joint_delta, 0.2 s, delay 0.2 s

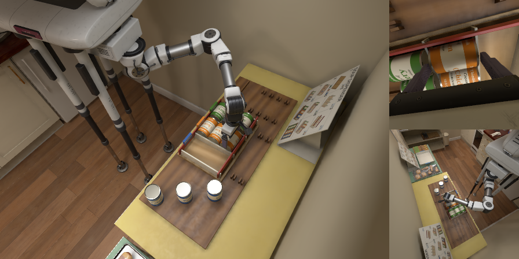R joints -40 100 94 100 81 84 -48, 750 -86 114, 0 0 -100, -19 -98 0, 105. Torso joints 678. Base. Camera 905 -682 1093, -28 48 -83, 91 42 -6

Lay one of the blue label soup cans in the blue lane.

R508531450520498487501475
